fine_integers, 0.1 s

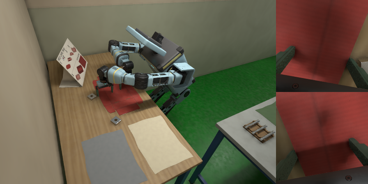R 409 -7 814, 4 0 -100, 100 3 4, 110. L 606 2 815, 0 1 -100, 100 3 0, 110. Base. Camera 878 1029 1688, -38 -68 -63, -89 45 6
40863,-744,81441,21702,22360,391,11000,60642,248,81483,-21868,-22475,-37,11000,0,0,0

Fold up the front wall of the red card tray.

41441,-745,81440,21638,22240,597,11000,60363,349,80783,-21878,-22290,153,10963,-5,15,2
